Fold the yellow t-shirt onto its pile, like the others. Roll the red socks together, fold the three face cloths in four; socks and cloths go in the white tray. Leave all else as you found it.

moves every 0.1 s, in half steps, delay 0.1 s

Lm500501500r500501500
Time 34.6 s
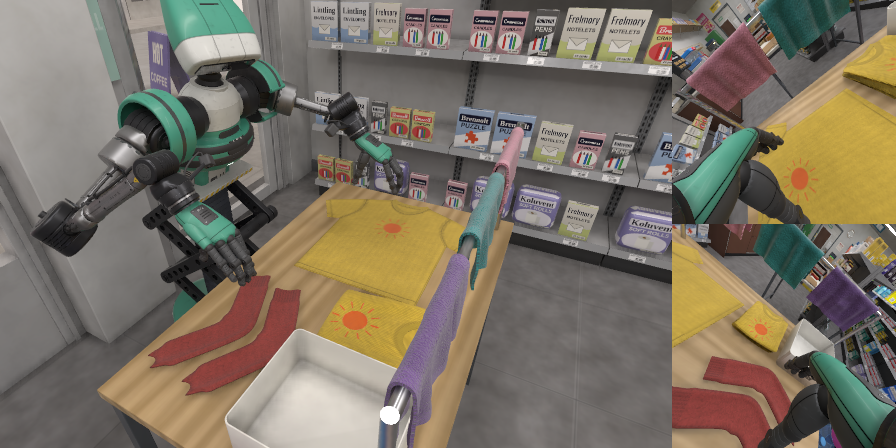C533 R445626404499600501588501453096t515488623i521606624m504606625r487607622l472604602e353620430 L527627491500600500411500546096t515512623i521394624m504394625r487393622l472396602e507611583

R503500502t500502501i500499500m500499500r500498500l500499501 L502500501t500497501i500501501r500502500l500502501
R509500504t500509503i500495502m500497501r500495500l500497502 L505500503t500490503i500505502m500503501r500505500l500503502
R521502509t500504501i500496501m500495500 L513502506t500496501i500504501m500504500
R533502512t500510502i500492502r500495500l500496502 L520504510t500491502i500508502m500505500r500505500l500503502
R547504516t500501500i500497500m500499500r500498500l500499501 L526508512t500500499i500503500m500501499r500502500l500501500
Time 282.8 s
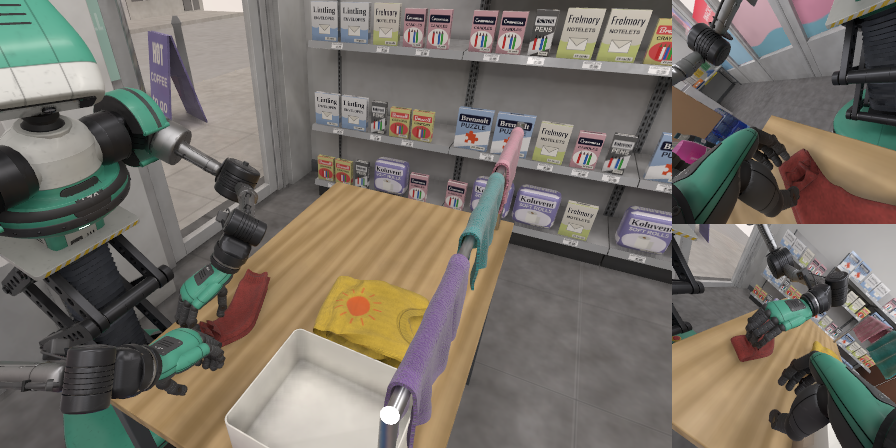C533 R438645356506598516538483591035t515522624i521572625m504572625r487572621l473575610e348607341 L433652396500600500588500548037t515480624i521427625m504427625r487427622l472424609e436619483

L480502490505498492500
L477500488507500490500
L475502487505498489500t500499500i500501500l500501500
L477502488505498489500
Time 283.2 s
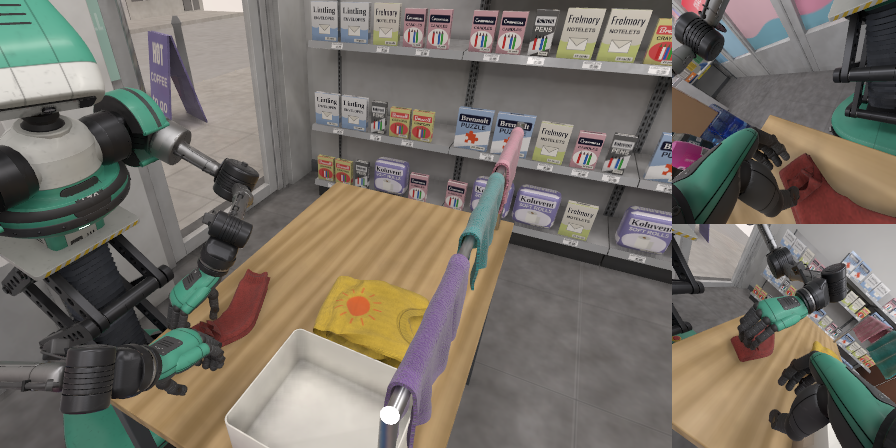C533 R438645356506598516538483591035t515522624i521572625m504572625r487572621l473575610e348607341 L429652394506600504587493549037t515480624i521427625m504427625r487427622l472424609e435619481

L479504489504500491500
L484504492504500493500
L487506494504500493500
L492506497
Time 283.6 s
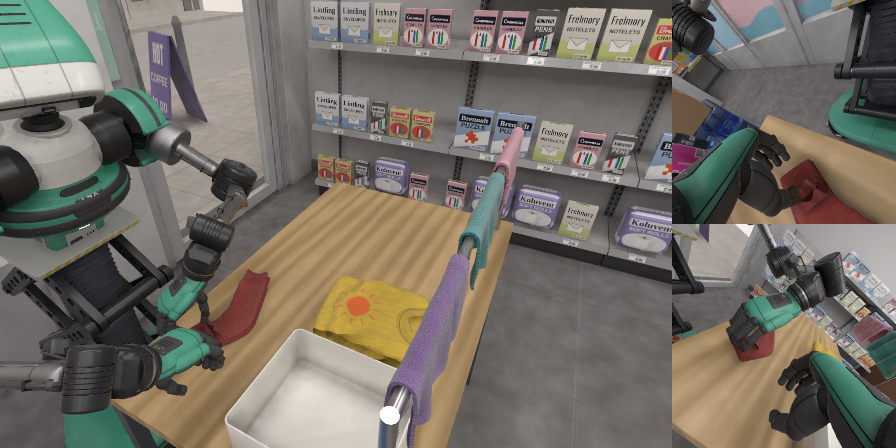C533 R438645356506598516538483591035t515522624i521572625m504572625r487572621l473575610e348607341 L426653392512599507586486549036t515479624i521428625m504427625r487427622l472425609e435618478

L497508498502500497500
L499512502502500497500
L500516500502500497500
L500518500502500497500
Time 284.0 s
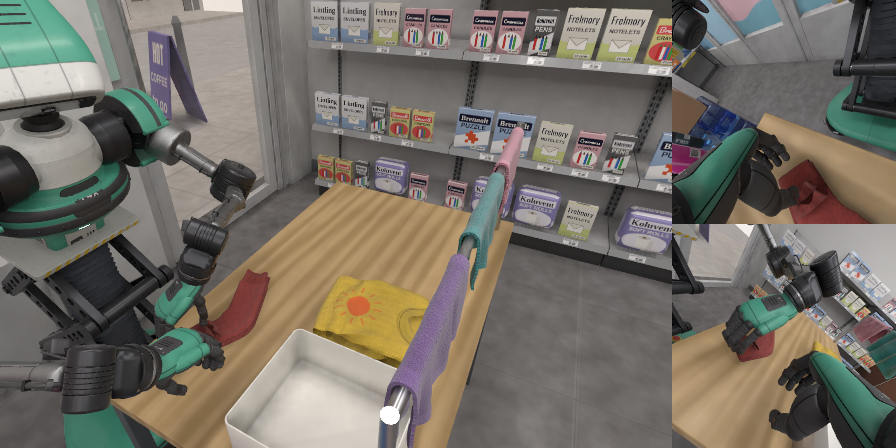C533 R438645356506598516538483591035t515522624i521572625m504572625r487572621l473575610e348607341 L425655392515598509585482549036t515479624i521428625m504427625r487427622l472425609e434618477

L500520500e502500501
L499518502501500498500
L499518502501500498500
L498516499
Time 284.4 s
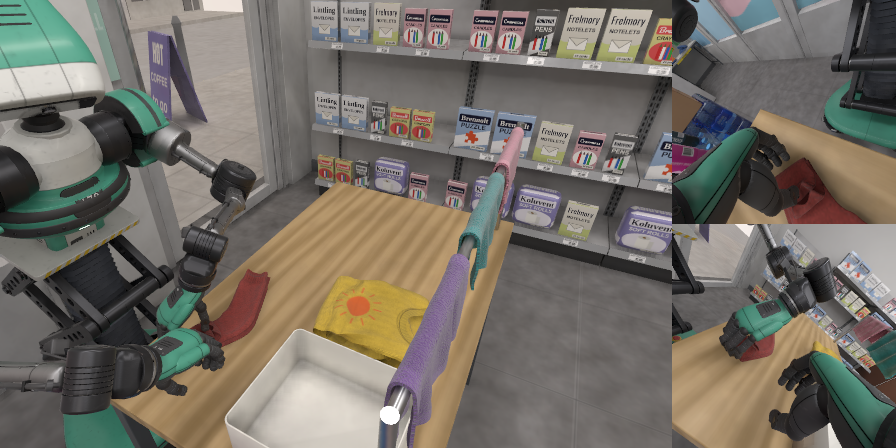C533 R438645356506598516538483591035t515522624i521572625m504572625r487572621l473575610e348608341 L425659392517598510585481549036t515479624i521428625m504427625r487427622l472425609e434619477

L498516499501500498500
L500512500
L499506502
hold
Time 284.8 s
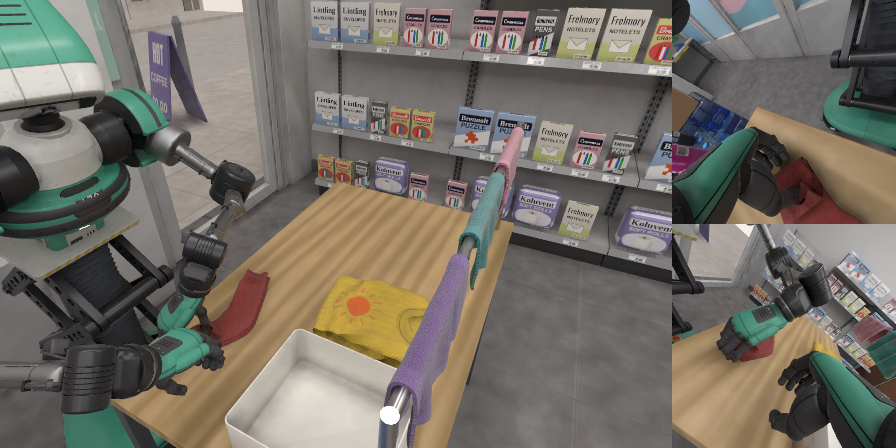C533 R438645356507598516538483591035t515522624i521572625m504572625r487572621l473575610e348608341 L425662391518598511585480549036t515479624i521428625m504427625r487427622l472425609e434620477

L500500500
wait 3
L500500500
L499502502
hold
L500502500
L500502500
hold
hold
L502502501499500497500t500498500i500501500m500501500r501505500l500505500
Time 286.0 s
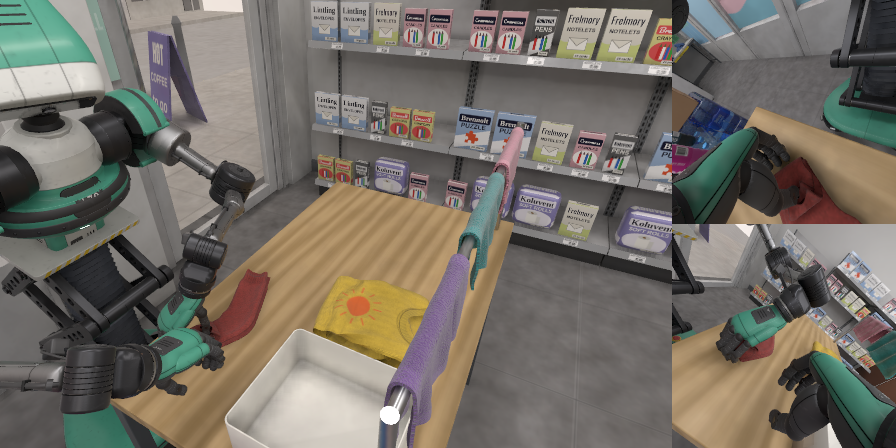C533 R438645356507598516538483591035t515522624i521572625m504572625r487572621l473575610e348608341 L425663391517598510585480549036t515479624i521428625m504427625r487427622l472425609e433620477

L503502502500500496500t501493499i500503500m501502500r501506500l500506500
Lt501489498i499505499m501503499
L503502502502500497500t500493499r500503500l500503500
L503500502503500495500t500492498i500505499m500503499r500503500l500503500
